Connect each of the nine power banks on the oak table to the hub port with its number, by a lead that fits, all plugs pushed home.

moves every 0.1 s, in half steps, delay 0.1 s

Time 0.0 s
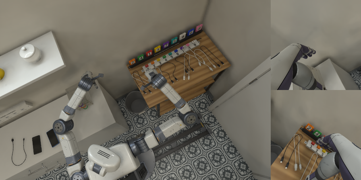C571 R484784359500600500455500589096t515488623i521606624m504606625r487607622l472604602e544786294 L383777360500600500545500411096t515512623i521394624m504394625r487393622l472396602e346761278

hold
R500496500 L500496500
R500484500e500486500 L500486500e500486500
R500470500e498472501 L500470500e500468500
R500456500e502454499 L500454500e500456500
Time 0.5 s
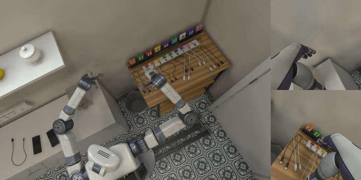C571 R484782359500600500455500589096t515488623i521606624m504606625r487607622l472604602e544785293 L383775360500600500545500411096t515512623i521394624m504394625r487393622l472396602e346760278

R500446500e504434492 L499444498e504448499
R500444500e502434490 L500446500e504450499
R500454500e502448496 L500454500e502456499
R500458500e500458500 L500458500e500458500
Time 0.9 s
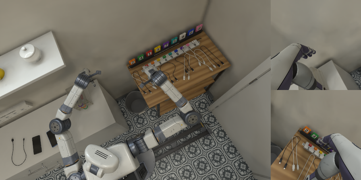C571 R484772359500600500455500589096t515488623i521606624m504606625r487607622l472604602e544773292 L383764360500600500545500411096t515512623i521394624m504394625r487393622l472396602e346751278

R500460500e500464503 L500460500e498460501
R500458500e500458500 L500456500e500456500
R500456500e500456500 L500456500e500456500
R500456500e500454500 L500456500e500456500
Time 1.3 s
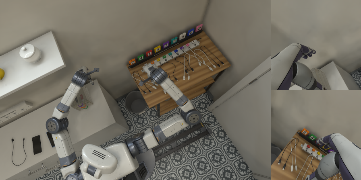C571 R484765359500600500455500589096t515488623i521606624m504606625r487607622l472604602e544765292 L383757360500600500545500411096t515512623i521394624m504394625r487393622l472396602e346742278

R500456500e498458501 L500458500e498458501
R498454501e500456503 L500456500e498454501
R498462501e498472510 L500462500e496458501
R500474500e496488511 L500474500e496468501
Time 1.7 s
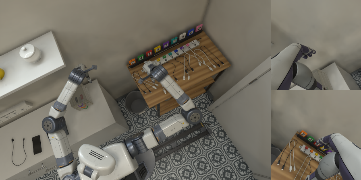C571 R484755359500600500455500589096t515488623i521606624m504606625r487607622l472604602e544756292 L383747360500600500545500411096t515512623i521394624m504394625r487393622l472396602e346734278

hold
hold
hold
hold
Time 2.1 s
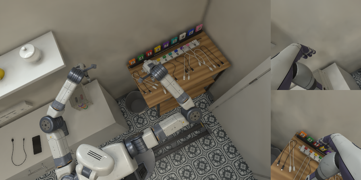C571 R484753359500600500455500589096t515488623i521606624m504606625r487607622l472604602e544755294 L383745360500600500545500411096t515512623i521394624m504394625r487393622l472396602e346730278

hold
hold
R498502501
R491516505498496501500
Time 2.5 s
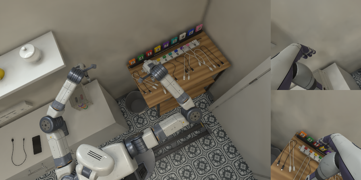C571 R484752359500600500455500589096t515488623i521606624m504606625r487607622l472604602e544755294 L383745360500600500545500411096t515512623i521394624m504394625r487393622l472396602e346730278

R479538506494492505500
R464562509489488506500
R449588510485484510500
R437610505483480514500
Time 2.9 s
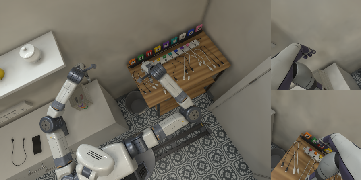C571 R479761360497600495449503586096t515488623i521606624m504606625r487607622l472604602e543758295 L383745360500600500545500411096t515512623i521394624m504394625r487393622l472396602e346730278

R424632495480476519500e480590519
R412648484476474522500e477596513
R404660468473474527500e477600501
R394670442470474532500e471618490
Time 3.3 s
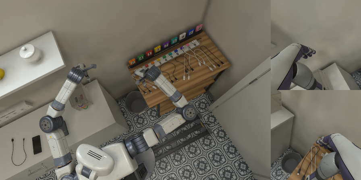C571 R463787358487597479435507576096t515488623i521606624m504606625r487607622l472604602e540772298 L383745360500600500545500411096t515512623i521394624m504394625r487393622l472396602e345729278

R389668420468476537500e469624471
R385660397466480541500e468624454
R384648377466486543500e465624435
R385630362464492548500e465620415
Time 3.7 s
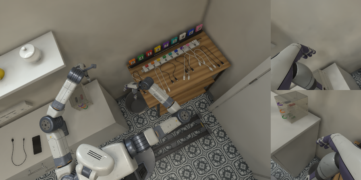C571 R440819340468584455423505563096t515488623i521606624m504606625r487607622l472604602e534796294 L383745360500600500545500411096t515512623i521394624m504394625r487393622l472396602e346730278

R390604352464498548500e462610399
R396578350464504548500e460596385
R404554354464510545500e460582378
R409534360463516543500e458568369
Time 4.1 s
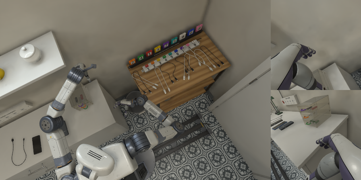C571 R418838311446556438422495563096t515488623i521606624m504606625r487607622l472604602e526818276 L383745360500600500545500411096t515512623i521394624m504394625r487393622l472396602e346730278

R419514375465520539500e458552369
R429498390468524537500e458536372 L500498500
R441488409470524532500
R451482427472524526500
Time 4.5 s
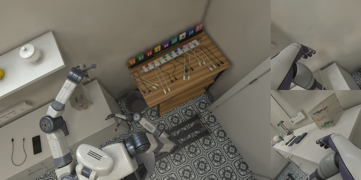C571 R401839287426524438434491575096t515488623i521606624m504606625r487607622l472604602e517829250 L383745360500600500545500411096t515512623i521394624m504394625r487393622l472396602e346730278

R460480445475522520500
R467480457480520516500
R475482469483518514500
R484486480488514510500
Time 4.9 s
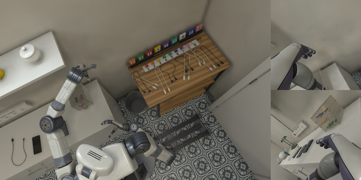C571 R393834277415503447447496585096t515488623i521606624m504606625r487607622l472604602e510830231 L383745360500600500545500411096t515512623i521394624m504394625r487393622l472396602e346730278

R490492488491508505500
R495496494
hold
R500500500500500500500
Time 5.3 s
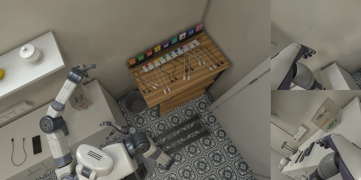C571 R391832275412498452452499588096t515488623i521606624m504606625r487607622l472604602e507830224 L383745360500600500545500411096t515512623i521394624m504394625r487393622l472396602e346730278

hold
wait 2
Li499500500m500510500r500504501
Li497500500m500534493r500524499l501512505
Li495500500m501555471r501558481l504543504
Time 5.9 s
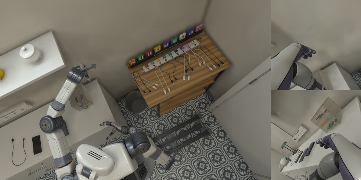C571 R391832275412498452452499588096t515488623i521606624m504606625r487607622l472604602e507830224 L383745360500600500545500411096t515512623i521394624m504399625r488395622l472396602e346730278

Li495500500m502550457r502560455l507563481
Lm502528461r503540449l506551456
Ll503524456
Lm500502492l500502474
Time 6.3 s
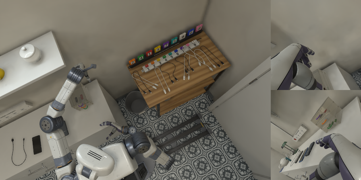C571 R391832275412498452452499588096t515488623i521606624m504606625r487607622l472604602e507830224 L383745360500600500545500411072t515512623i515395624m506455582r490460576l479462576e346730278

Lm500501494l500500494
Lr500499496l500499497
L500502500
L502504499499502498500l501500498
